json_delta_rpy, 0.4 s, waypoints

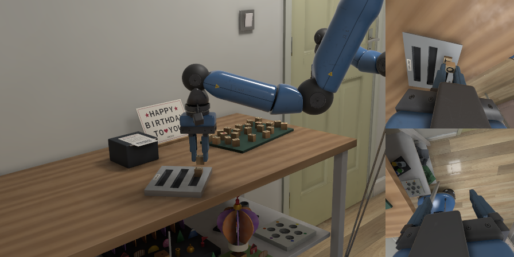R 549 -291 98, 0 0 -100, 0 -100 0, 94. L 402 527 69, 0 -1 -100, -78 -62 1, 21. Base. Camera -536 1363 505, 73 -63 -27, -66 -75 -4

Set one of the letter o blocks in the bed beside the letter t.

{"right": {"position": {"x": 0.1, "y": -0.4, "z": -0.2}}, "left": {"position": {"x": -5.8, "y": 19.5, "z": -8.4}, "rotation": {"roll": 0.5, "pitch": -0.2, "yaw": -1.0}, "grip": 0.01}, "base": {"forward": 0.2, "left": -0.1, "turn_left": 0.0}}
